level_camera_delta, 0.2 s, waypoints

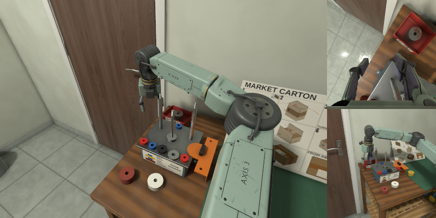R -53 405 578, 0 98 19, 100 -1 4, 66. Base. Head 22 35. Camera 544, 0 58 82, 100 0 0

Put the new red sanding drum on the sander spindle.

R431504409499500500500 B500500500 E499500
